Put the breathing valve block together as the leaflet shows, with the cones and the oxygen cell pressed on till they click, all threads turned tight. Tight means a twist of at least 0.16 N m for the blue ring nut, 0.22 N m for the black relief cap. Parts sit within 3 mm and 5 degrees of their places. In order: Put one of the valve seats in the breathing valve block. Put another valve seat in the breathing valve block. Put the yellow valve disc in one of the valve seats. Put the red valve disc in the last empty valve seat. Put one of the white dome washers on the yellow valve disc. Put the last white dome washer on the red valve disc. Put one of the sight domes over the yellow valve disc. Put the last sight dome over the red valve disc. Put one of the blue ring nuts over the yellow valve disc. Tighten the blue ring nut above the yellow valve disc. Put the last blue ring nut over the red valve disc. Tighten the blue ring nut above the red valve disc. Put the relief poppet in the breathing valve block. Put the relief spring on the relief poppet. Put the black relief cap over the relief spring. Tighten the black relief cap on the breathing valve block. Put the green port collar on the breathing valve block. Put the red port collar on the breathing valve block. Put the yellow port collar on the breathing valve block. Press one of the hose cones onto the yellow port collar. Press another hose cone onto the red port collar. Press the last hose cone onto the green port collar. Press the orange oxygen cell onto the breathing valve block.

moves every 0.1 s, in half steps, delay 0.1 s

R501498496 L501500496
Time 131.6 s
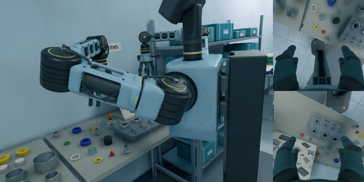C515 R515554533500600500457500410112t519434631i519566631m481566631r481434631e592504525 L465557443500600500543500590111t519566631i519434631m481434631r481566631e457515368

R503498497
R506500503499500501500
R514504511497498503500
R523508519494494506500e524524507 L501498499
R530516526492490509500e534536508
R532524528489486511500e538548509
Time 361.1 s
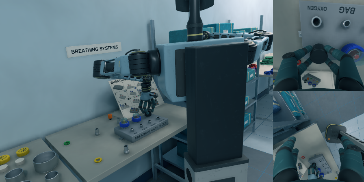C515 R610560559500600500528500404112t519434631i519566631m481566631r481434631e672517516 L512614544500600500428500430031t520524631i519476630m481477631r481524631e456535498

Lt499505500r500505500
Li500498500m500497500r500505500
L499500499500492500500t500501500r500502500
L499500499500450500500
L499498499500402500500r500499500
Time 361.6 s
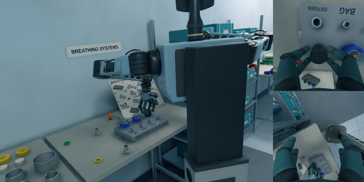C515 R610560559500600500528500404112t519434631i519566631m481566631r481434631e672517516 L512614544500600500433500426040t519528631i519472630m481472631r481529631e456535498

L499498499500366500500
L499498499500350500500
L500500497500346500500
L500500497501346501500e500504500
L500500497501346501500
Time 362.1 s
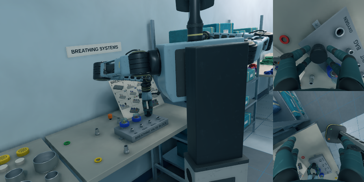C515 R610560559500600500528500404112t519434631i519566631m481566631r481434631e672517516 L512614544500600500530500405040t519528631i519472630m481472631r481528631e456537497

L500498497501346501500
L500498497500346500500
L500500497500346500500
L499500499501346501500
L499500499501344501500
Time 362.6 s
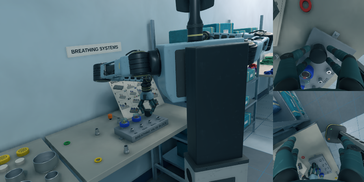C515 R610560559500600500528500404112t519434631i519566631m481566631r481434631e672518516 L512614544500600499599500485040t519528631i519472630m481472631r481528631e456539497

L499498499501344501500
L500498497501344501500
L500498497501346501500e501508499
L500500497501346501500
L500500497500346500500
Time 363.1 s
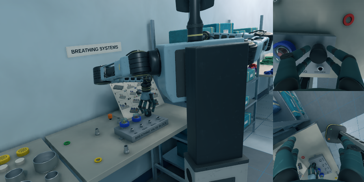C515 R610560559500600500528500404112t519434631i519566631m481566631r481434631e672518516 L512614544499600500556501583040t519528631i519472630m481472631r481528631e456542496

L500500497500346500500
L499498499501346501500
L499500499501346501500
L500498497501346501500
L500500497500354500500t500496500i500504500m500504500r500495500
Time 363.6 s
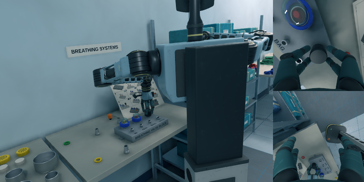C515 R610560559500600500528500404112t519434631i519566631m481566631r481434631e672518516 L512614544499600500450500587040t519528631i519472630m481472631r481528631e456545494

L500500497500394500500e501506499
Lt500496500m500504500
Lt500496500i500504500m500504500r500495500
Lt500496500m500504500r500495500
Lt500496500i500503500m500504500r500501500
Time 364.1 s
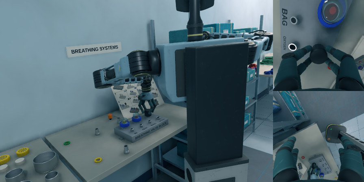C515 R610560559500600500528500404112t519434631i519566631m481566631r481434631e672518516 L512614544500600499417500555029t519523631i519477631m481477631r481523631e456546494

Lt500501500i500499500m500500501r500499500
Lt500495498i500508498m500509497r500490497
Lt500490497i500516495m500517494r500481494
Lt500487496i500519494m500520493r500479493
L500498497500508500500m500519493r500480493
L500498497500548500500m500519493
L500498497500596500500
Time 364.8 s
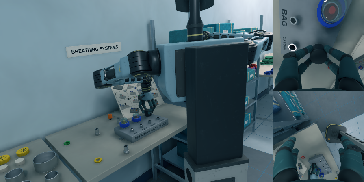C515 R610560559500600500528500404112t519434631i519566631m481566631r481434631e672518516 L512614544500600499421500561025t519521630i519479630m481479631r481521631e456546494

L500498497500634500500
L500498497500650500500t499488496i500520493m500521492r500478491
L500498497500654500500t499487496
L500498497499656499500
L500498497499656499500i500520492e502484507
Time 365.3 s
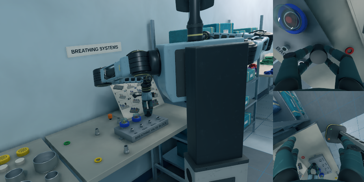C515 R610560559500600500528500404112t519434631i519566631m481566631r481434631e672518516 L512614544499600499512501599025t519521630i519479630m481479631r481521631e456544495

L500498497499654499500
L500498497501654499500
L500498497501654499500
L500498497500656500500
L500498497499654499500e503484508
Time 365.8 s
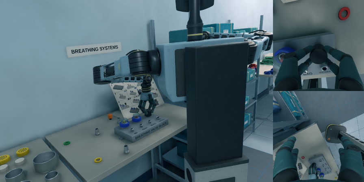C515 R610560559500600500528500404112t519434631i519566631m481566631r481434631e672517516 L512614544499600500594501533025t519521630i519479630m481479631r481521631e456541496

L500498497499654499500
L500498497499654499500
L500498497500656500500
L500498497500656500500
L500498497500654500500
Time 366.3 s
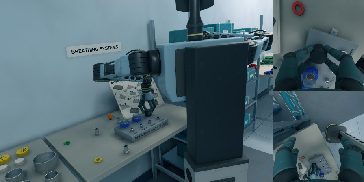C515 R610560559500600500528500404112t519434631i519566631m481566631r481434631e672517516 L512614544500600500571500429025t519521630i519479630m481479631r481521631e456538497

L500498497499654499500
L500498497497654500500e503482508
L500498497500656500500
L500498497500656500500
L500498497500646500500
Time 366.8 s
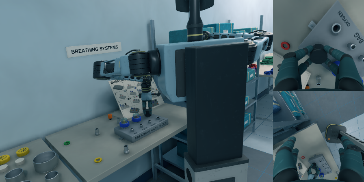C515 R610560559500600500528500404112t519434631i519566631m481566631r481434631e672518516 L512614544500600500467500406025t519521630i519479630m481479631r481521631e456535498

L500498497499604501500
L500496497499556501500
hold
Lt500492498i500513496m500515495r500484495
hold
